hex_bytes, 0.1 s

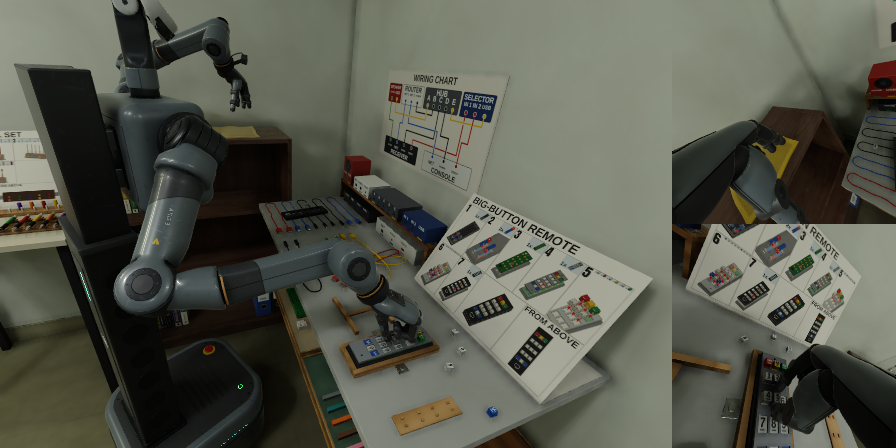R 161 510 506, 4 100 1, 100 -4 -3, 6, tips 17 31 124, 25 62 125, 6 44 74, -13 40 67. L -342 145 1224, 0 100 0, -15 0 -99, 96, tips 17 13 122, 29 -106 123, 6 -107 125, -18 -107 121. Camera 555, 3 44 90, 100 -6 0

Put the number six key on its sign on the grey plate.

8038047DD800800800F18800800800800800800800800800800800800800800800800800800000800800800800800800800800800800800800
